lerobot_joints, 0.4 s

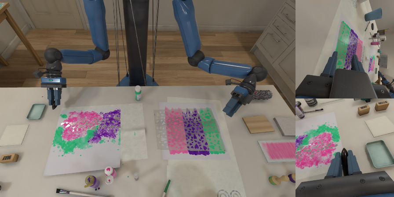R joints 37 -4 128 26 -82 152, 488 -400 66, 76 -3 -65, -4 -100 0, 19. L joints 45 26 87 58 -102 -8, 567 438 79, 59 -58 -56, 2 -68 73, 40. Torso joints 511. Camera 918 9 687, -58 6 -81, 5 100 4
{"right_j1.pos": 36.8, "right_j2.pos": -3.5, "right_j3.pos": 128.2, "right_j4.pos": 25.8, "right_j5.pos": -81.5, "right_j6.pos": 152.1, "right_grip.pos": 20, "left_j1.pos": 44.7, "left_j2.pos": 26.2, "left_j3.pos": 86.6, "left_j4.pos": 58.0, "left_j5.pos": -101.9, "left_j6.pos": -8.5, "left_grip.pos": 42, "t1.pos": 510.8}

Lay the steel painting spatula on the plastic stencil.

{"right_j1.pos": 36.7, "right_j2.pos": -3.3, "right_j3.pos": 128.5, "right_j4.pos": 25.7, "right_j5.pos": -82.0, "right_j6.pos": 152.3, "right_grip.pos": 17, "left_j1.pos": 47.0, "left_j2.pos": 26.2, "left_j3.pos": 96.1, "left_j4.pos": 61.1, "left_j5.pos": -108.7, "left_j6.pos": -1.0, "left_grip.pos": 42, "t1.pos": 510.8}
